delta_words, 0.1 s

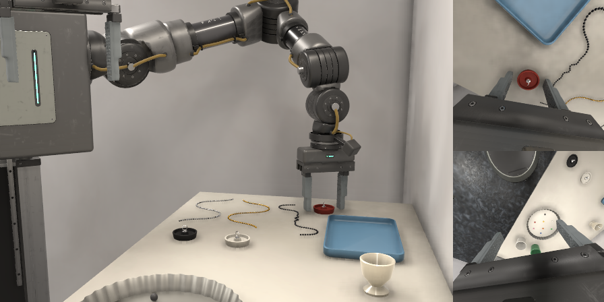R -200 1 606, 0 100 0, 86 0 51, 110. L 204 281 986, 0 100 0, -98 0 -18, 63. Camera 298, 0 17 99, 100 1 0

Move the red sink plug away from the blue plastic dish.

R right 0 L right 0 close 23
